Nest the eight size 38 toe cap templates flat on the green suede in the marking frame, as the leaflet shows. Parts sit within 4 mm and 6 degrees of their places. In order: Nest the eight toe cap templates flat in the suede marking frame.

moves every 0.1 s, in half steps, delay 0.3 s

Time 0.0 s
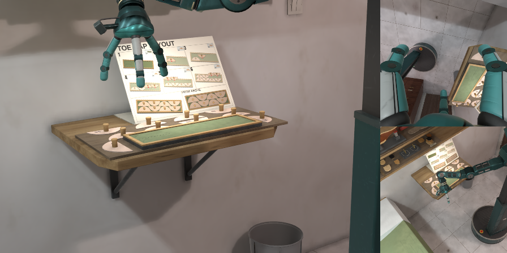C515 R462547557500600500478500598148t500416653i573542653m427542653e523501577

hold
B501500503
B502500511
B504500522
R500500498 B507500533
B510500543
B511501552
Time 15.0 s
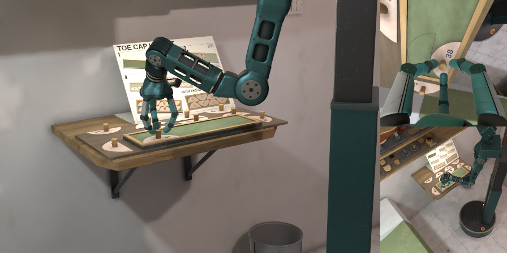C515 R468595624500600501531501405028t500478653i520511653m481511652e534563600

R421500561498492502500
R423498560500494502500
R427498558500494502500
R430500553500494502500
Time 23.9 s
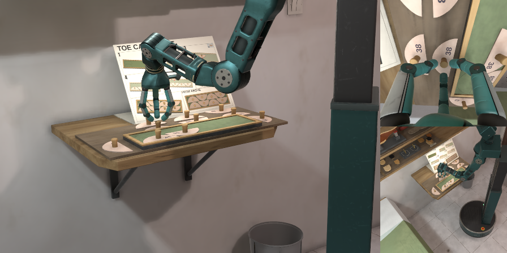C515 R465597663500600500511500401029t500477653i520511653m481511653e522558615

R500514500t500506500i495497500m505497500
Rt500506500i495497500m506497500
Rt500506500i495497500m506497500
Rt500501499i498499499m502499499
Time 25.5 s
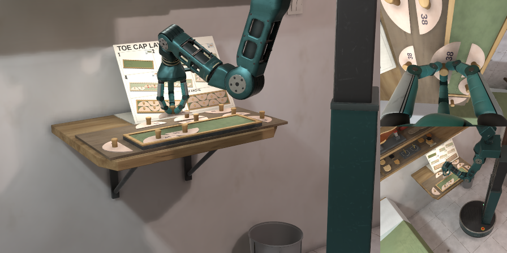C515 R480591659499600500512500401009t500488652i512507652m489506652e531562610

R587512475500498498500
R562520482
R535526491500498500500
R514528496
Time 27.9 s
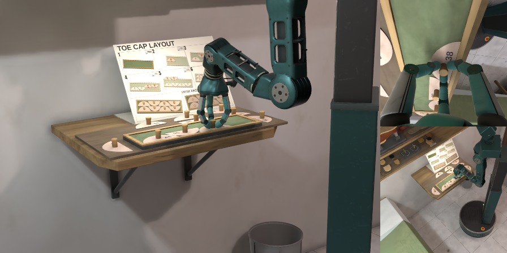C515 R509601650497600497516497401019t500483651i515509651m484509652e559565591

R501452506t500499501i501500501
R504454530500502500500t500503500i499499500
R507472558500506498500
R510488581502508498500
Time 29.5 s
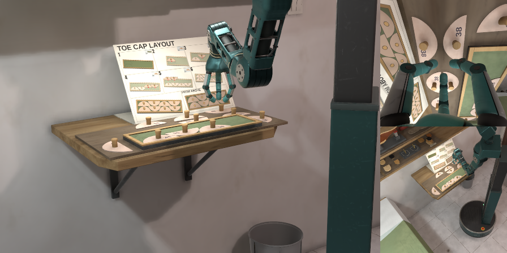C515 R517592706500600499498499400029t500477652i520511652m480511652e539558629

R502518516
R500514502
R500508498
hold
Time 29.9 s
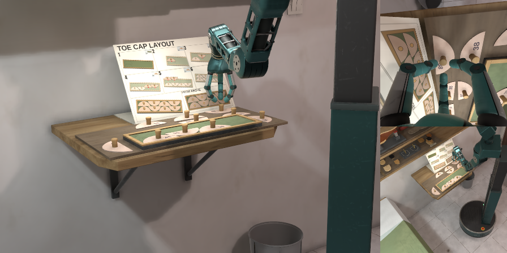C515 R519596718500600499494499400029t500477652i520511652m480511652e538553640

hold
hold
R500514502
R502526502t500502500i498499500m502499500
R502528500t500505500i496498500m504498500
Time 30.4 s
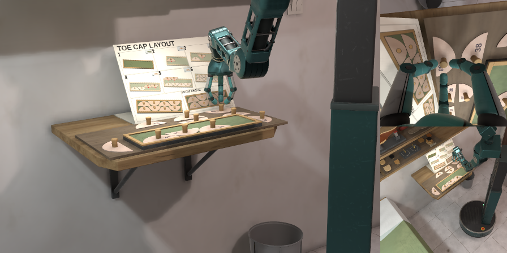C515 R519597718500600500494500400029t500477652i520511652m480511652e538553639

R500524500
R500514500t500505500i496498500m504498500
Rt500505500i496498500m504498500
Ri496498500m504498500
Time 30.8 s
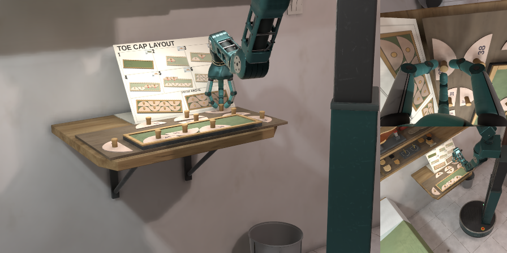C515 R519601719500600500494500400027t500478652i519511652m481511652e538553639

Rt500505500i496498500m504498500
R500498500t500505500i495497500m504497500
R500490500t500505497i493496496m507496496
R500482498t500515491i479488486m520488486
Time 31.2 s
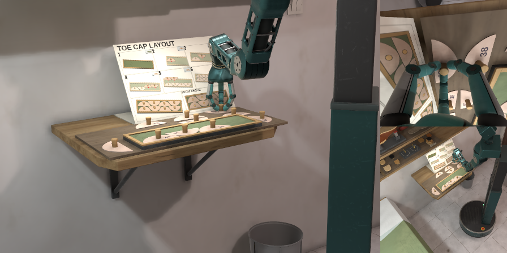C515 R519604719500600500494500400015t500485652i514508653m486508652e539554639

R499466496t500525483i469482473m531482474
R502454488t500527482i466481471m533481472
R506452467
R511460444
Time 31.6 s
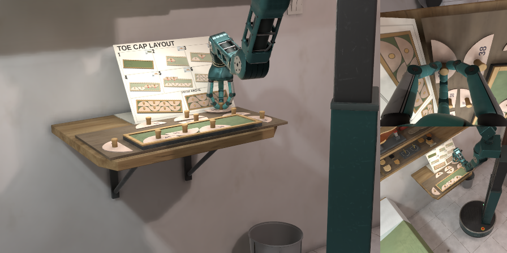C515 R519601718500600500494500400011t500487652i512507652m488507652e538554639

R514476422498498500500
R516492405498496498500t500525483
R517500397498496498500
R519502397500496500500
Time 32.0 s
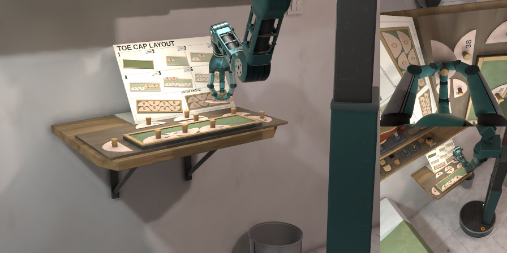C515 R520592712500600501494501400009t500488651i512507652m489507651e539556635

R521502396498496500500
R519502395498496500500
R518504401498496500500
R517510411498496498500
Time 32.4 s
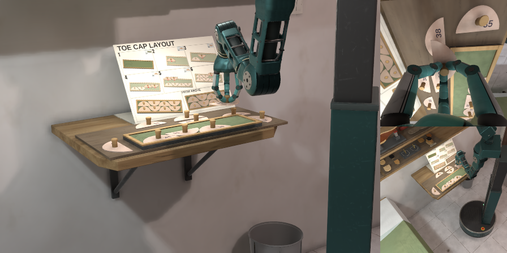C515 R524591690500600501497501400009t500488651i512507652m489507651e544563617

R512520436
R506528465
R502528486
R500524498
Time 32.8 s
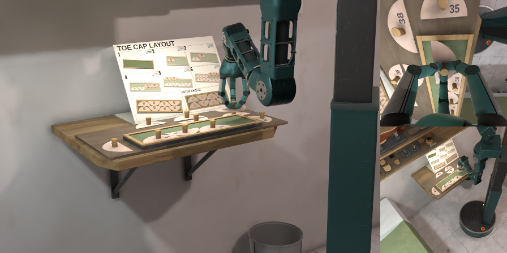C515 R528592669500600500500500400009t500488651i512507652m489507651e552565598

R500518500
R500510500
R500504500
R500502500
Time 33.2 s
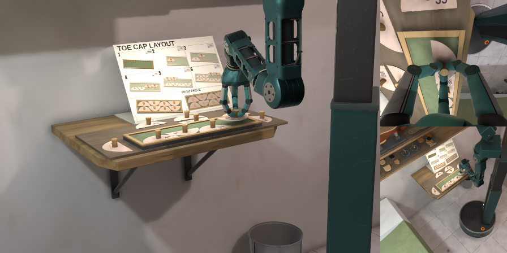C515 R528597664500600500500500400009t500488651i512507652m489507651e555565592

hold
hold
R500504502498500500500
R500506502496502499500
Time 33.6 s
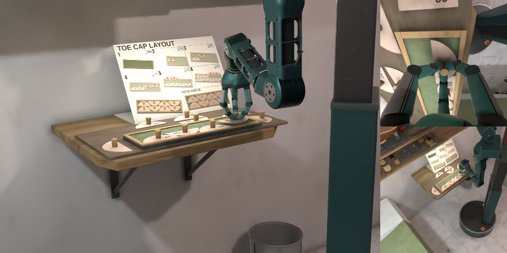C515 R528599664500600500500500400009t500488651i512507652m489507651e555565591

R500508502
R500508502t500519488i474485480m525486481
R502506498t500507497i490494495m509495495
Rt500499500i501500500m499500500
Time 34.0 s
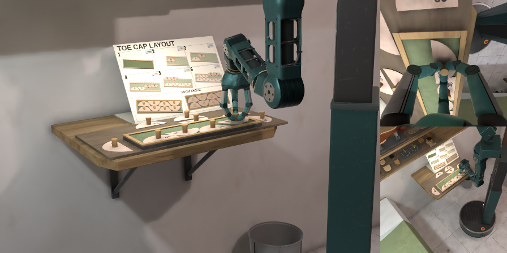C515 R528600664501600498499498400009t500488651i512507652m489507651e554565592

R502502498t500499500
Rt500499500i501501500m499501500
Rt500498500i501501500m499501500
Rt500494500i505503500m495503500
